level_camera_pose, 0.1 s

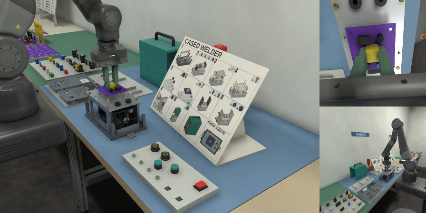R -166 397 983, 0 100 0, -82 -1 -57, 19. Base. Camera 1339, 0 44 90, 100 0 0
R459599496500600500418499443019 B500500500

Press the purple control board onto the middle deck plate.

R459599496500600500418499443000
